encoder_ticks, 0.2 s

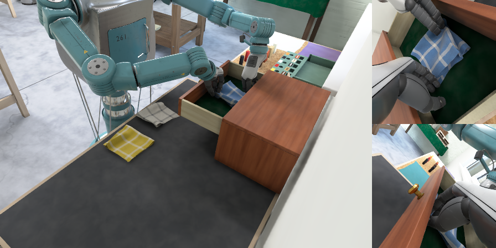R joints 78 16 -70 76 93 -59 -44, 535 51 133, 10 16 -98, -4 99 16, 4, tips 15 38 124, 21 57 126, 4 57 126. L joints 81 24 -59 64 73 -80 -57, 633 173 134, 22 31 -93, -10 95 30, 22, tips 15 -28 124, 21 -66 126, 4 -65 125. Torso joints 276. Base. Camera 926 -669 687, -43 61 -67, 78 62 6
2938,2225,1253,2915,3103,1376,1546,4,15,38,124,21,57,126,4,57,126,2968,2320,1371,2778,2880,1133,1396,22,15,-28,124,21,-66,126,4,-65,125,276,0,0,2048

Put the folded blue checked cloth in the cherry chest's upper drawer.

2940,2226,1253,2917,3102,1376,1549,26,15,26,124,21,66,126,4,67,125,2967,2320,1370,2776,2877,1134,1395,22,15,-27,125,21,-66,126,4,-65,126,276,0,0,2048
